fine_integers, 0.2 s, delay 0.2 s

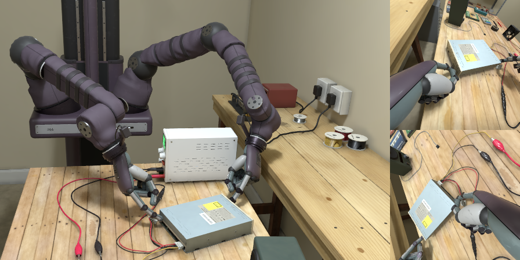R 744 194 80, -7 91 -41, 56 -31 -77, 0, tips 34 89 105, 29 121 139, 6 31 68, -8 29 61, -21 30 56. L 660 371 33, -10 -73 -67, -92 -20 35, 0, tips 35 -88 105, 27 -118 140, 5 -32 67, -8 -29 61, -21 -30 56. Camera 1770 40 647, -91 20 -36, 20 98 5
74367,19354,7970,-19053,-6282,-3135,0,3430,8868,10531,2936,12070,13860,594,3145,6755,-842,2944,6105,-2142,3008,5585,66016,37110,3307,19352,-13477,4778,0,3464,-8830,10506,2672,-11807,14027,520,-3181,6695,-843,-2945,6099,-2143,-3005,5596

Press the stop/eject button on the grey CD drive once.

74047,20235,7886,-18987,-6306,-3080,0,3473,8892,10558,2921,11535,14084,595,3148,6756,-839,2947,6097,-2141,3011,5577,66288,36012,3195,19221,-13571,4708,0,3455,-8817,10556,3127,-11718,14015,515,-3183,6677,-839,-2947,6097,-2134,-2989,5646
